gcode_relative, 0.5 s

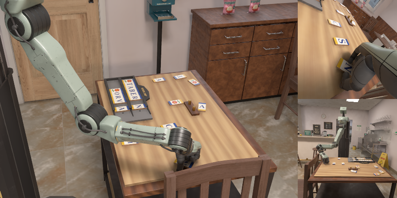R 640 -95 11, 1 2 -100, 48 88 3, 20, tips 22 28 128, 23 82 130, 8 52 89, -14 48 80. Base. Camera 470 -1107 944, 2 85 -52, 100 -1 1

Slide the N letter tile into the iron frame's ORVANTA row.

G91 G1 X0.4 Y0.2 Z16.4 A0.0 B0.0 C0.0 S3.2
M100 (thumb) -0.1 5.4 -0.9
M100 (index) 1.7 -6.0 -2.7
M100 (middle) 0.0 0.0 -7.5
M100 (ring) 0.0 0.1 -5.0
